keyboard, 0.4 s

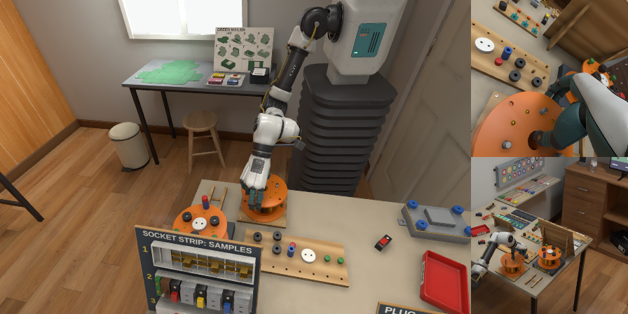R 53 590 488, -1 100 1, -36 1 -93, 56, tips 15 10 124, 24 82 125, 7 81 125, -10 43 56, -22 42 51. Base. Camera 685, -2 65 76, 100 4 0

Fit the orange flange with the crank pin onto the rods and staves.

> r8 z3 thumb -2 -20 2 index 1 12 1 middle 0 11 2
